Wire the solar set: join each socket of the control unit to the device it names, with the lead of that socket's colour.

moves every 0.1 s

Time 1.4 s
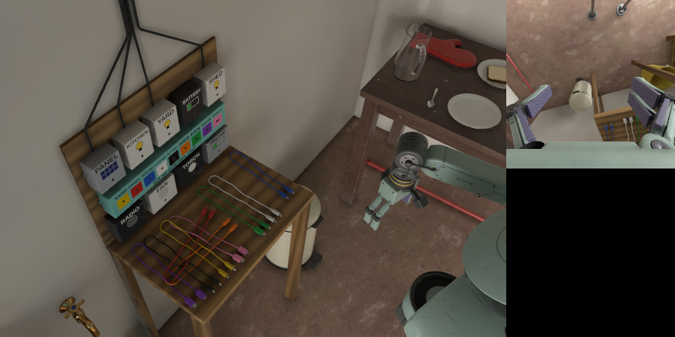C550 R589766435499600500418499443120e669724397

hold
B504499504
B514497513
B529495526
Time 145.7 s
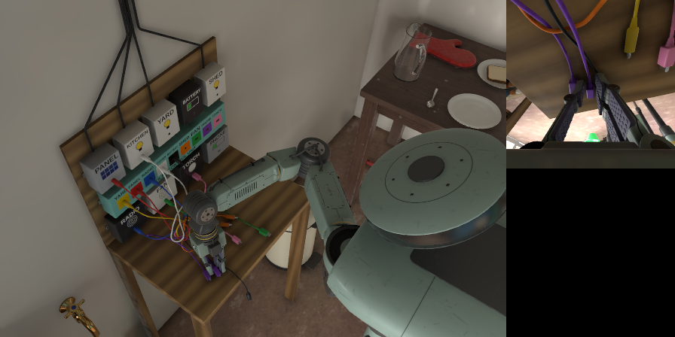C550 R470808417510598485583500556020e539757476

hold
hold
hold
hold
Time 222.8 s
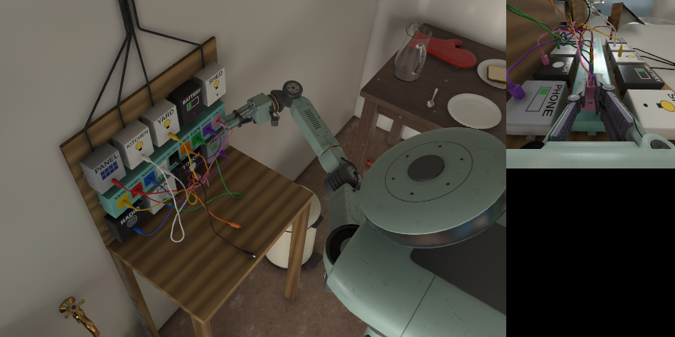C550 R479766519418501443499400499012e566782473

hold
hold
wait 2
R501500501
hold
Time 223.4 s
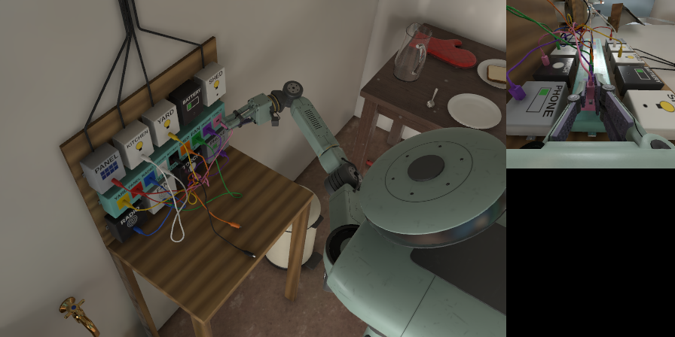C550 R479766519418501443499400499012e566782473

hold
hold
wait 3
R499500500500499500500
R497500501500497499500
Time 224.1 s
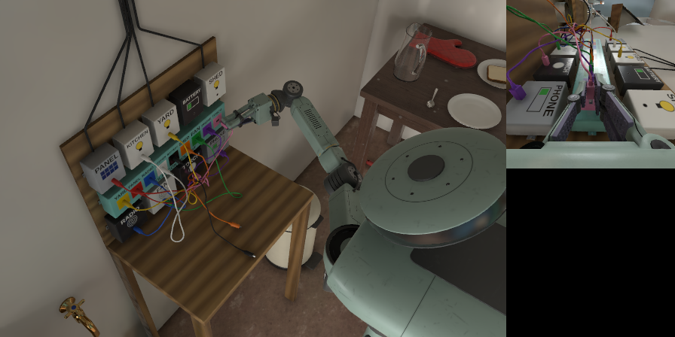C550 R480766519418501443499400499012e566781473

R496500502501497499500
R495500502501500499500
R496500503501503499500
R496500503501504499500
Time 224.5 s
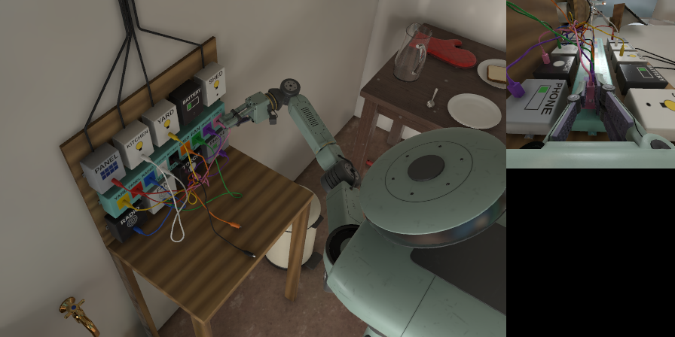C550 R478766520418503443498400498012e563779474

R496500504
R495500504500500500500
R494500506499498501500
R492500506499497501500
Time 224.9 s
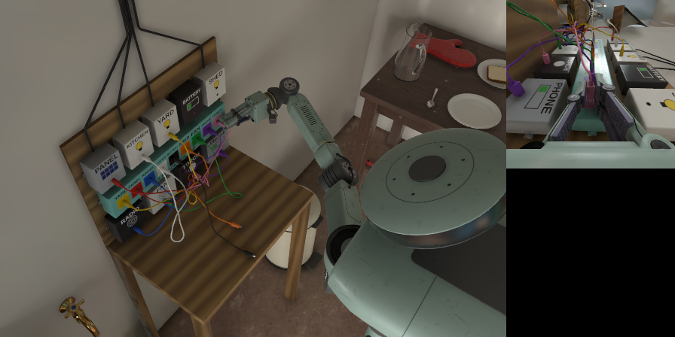C550 R478766520419503441498400498012e561778474

R490500507499498501500
R488500508499499501500
R499501501500501500500
R500501500500504500500
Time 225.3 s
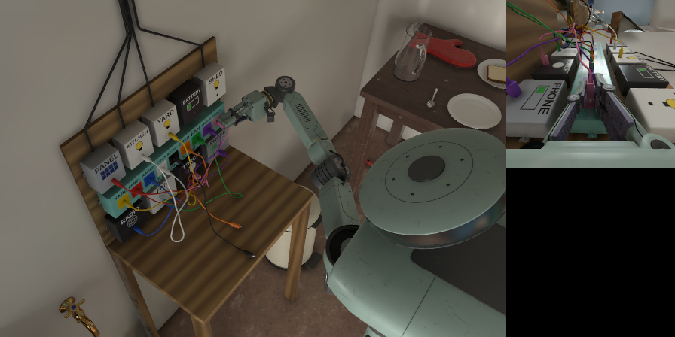C550 R477766520422503438498400498012e556775475

hold
hold
hold
hold
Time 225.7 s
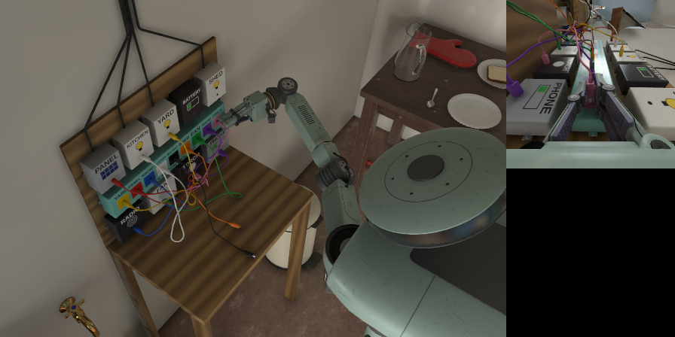C550 R477766521420502440498400499012e559777475

R504499497500501501500
R507499494
R507500495
hold
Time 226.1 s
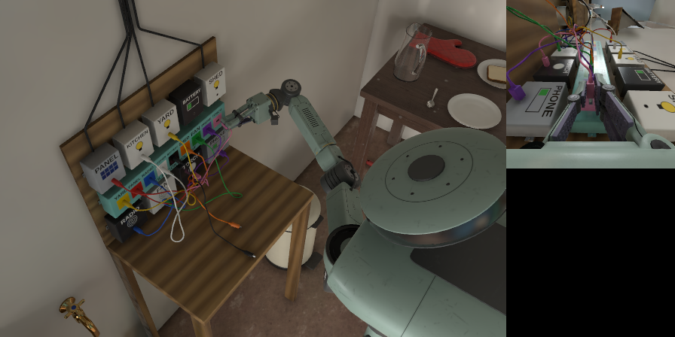C550 R479766519420502441499400499012e563780474

R500500499500499500500
hold
R500500500
hold
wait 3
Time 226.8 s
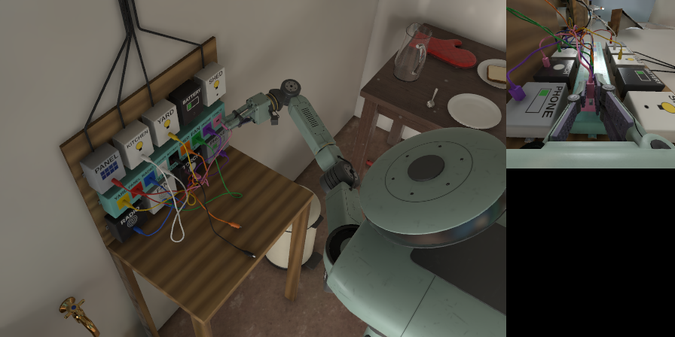C550 R479766519420502440499400499012e563780474

R499500500501501500500
R497499500501502500500
R495499501501503499500
R494500501501504499500
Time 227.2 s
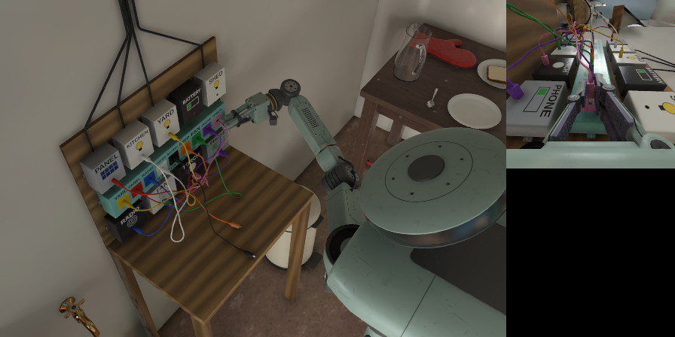C550 R478766519418503442498400497012e564781474

R494501502
R495501502500499500500
R495500503499496501500
R495499503499496501500
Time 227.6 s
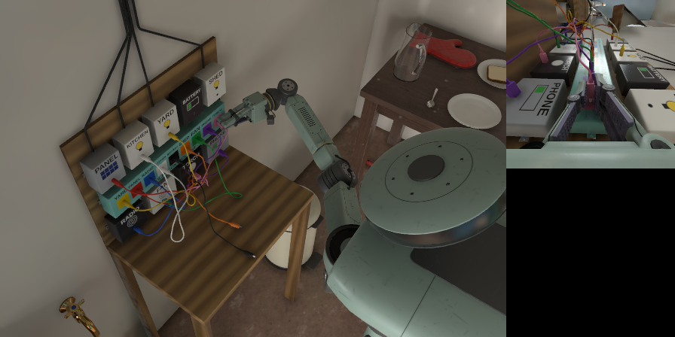C550 R476766520419502441499400498012e561779474

R496500503499497500500
R500500500500500500500
R501500499501502500500
hold
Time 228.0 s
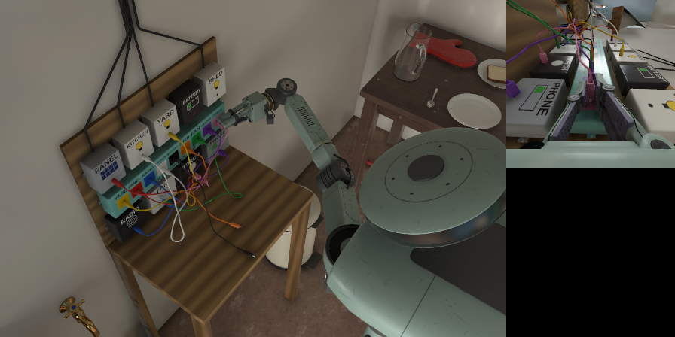C550 R476766520420502441499400497012e560779474

hold
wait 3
R499500501
R499500502
R498500502
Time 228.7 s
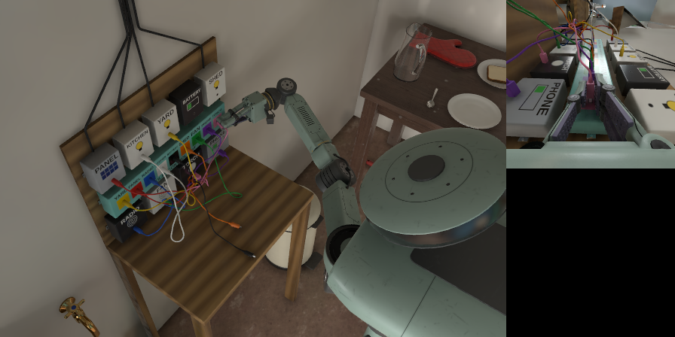C550 R476766520420502440499400497012e559779474

hold
R498500501500501500500
hold
R499501502
R498500501
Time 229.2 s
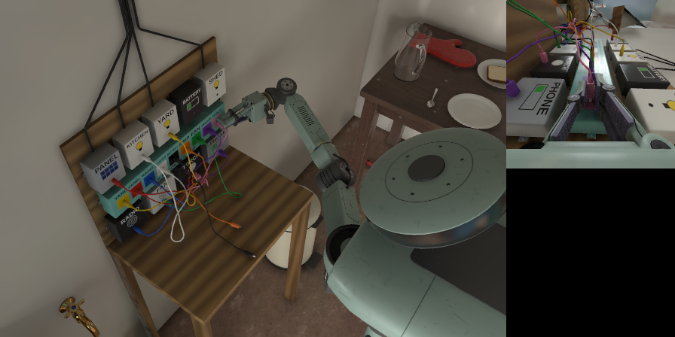C550 R476766520420502440499400497012e559779474

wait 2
R498499502
R499499502
hold
R499500503
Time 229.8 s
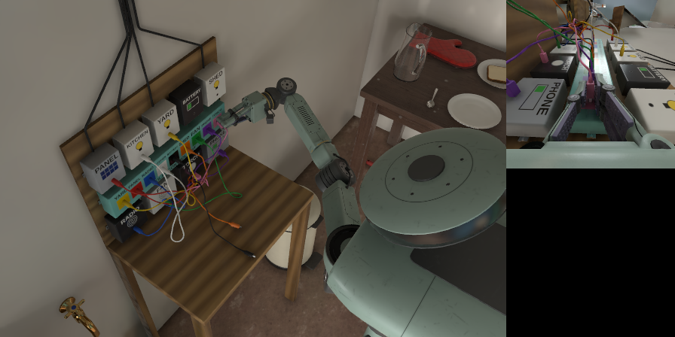C550 R476766520420503440499400497012e559778474

hold
R499501502
hold
R499502503
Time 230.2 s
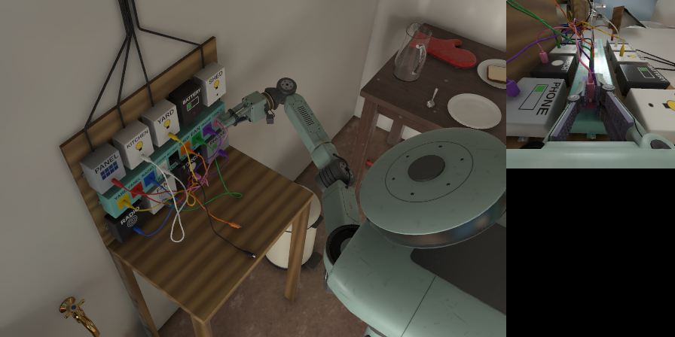C550 R476766520420502440499400497012e559778474

R499502502
R498502501
hold
hold
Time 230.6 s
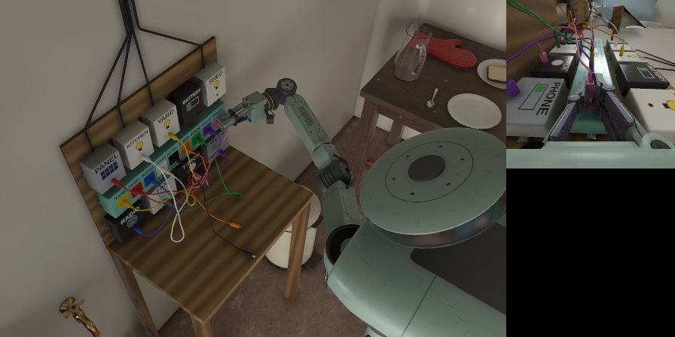C550 R476766520420502441499400497012e559779474

R497501501
R497501500
R497500500
R498499501
R497499501
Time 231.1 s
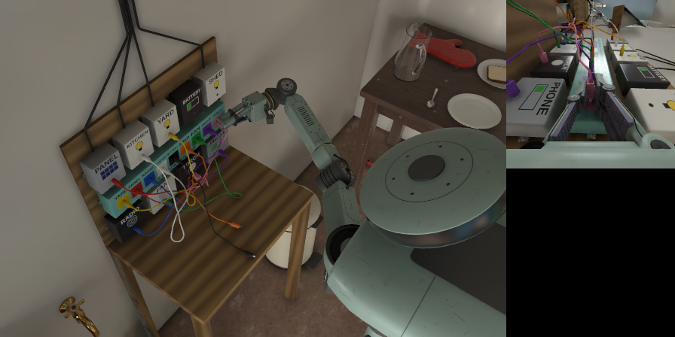C550 R476766520420503441499400497012e560779474

R497498500
R498498501
R499499502
hold
